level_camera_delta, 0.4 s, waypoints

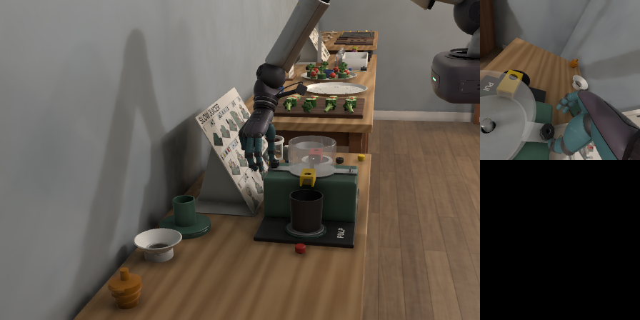R 51 457 1407, 12 99 -7, -54 1 -84, 57, tips 13 11 125, 24 82 126, 6 82 125, -10 40 66, -22 39 59. Base. Camera 603, -1 30 95, 100 3 0

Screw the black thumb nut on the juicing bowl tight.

R521500486500500500499t504501500m501501500r500500500l500500499 B500500500
